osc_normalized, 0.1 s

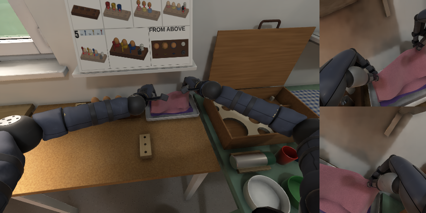R 671 -260 133, 38 15 -91, 92 -4 38, 0, tips 15 46 125, 16 58 127, 7 45 63, -10 43 56, -22 41 51. L 642 -100 138, 32 -36 -87, -92 11 -38, 0, tips 15 -44 125, 17 -56 127, 6 -45 63, -10 -43 56, -22 -42 51. Base. Head -12 46. Camera 129 -17 616, 68 -14 -72, -21 -98 0

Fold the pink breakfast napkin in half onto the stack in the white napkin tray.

[0.006, -0.001, -0.006, 0.002, 0.006, 0.000, 1.00, 0.000, 0.000, 0.000, 0.000, 0.000, 0.000, 0.000, 0.000, 0.000, 0.000, 0.000, 0.000, 0.000, 0.000, 0.000, 0.006, -0.002, -0.009, 0.002, 0.007, 0.000, 0.99, 0.000, 0.000, 0.000, 0.000, 0.000, 0.000, 0.000, 0.000, 0.000, 0.000, 0.000, 0.000, 0.000, 0.000, 0.000, 0.000, 0.000, 0.000, 0.000, 0.000]
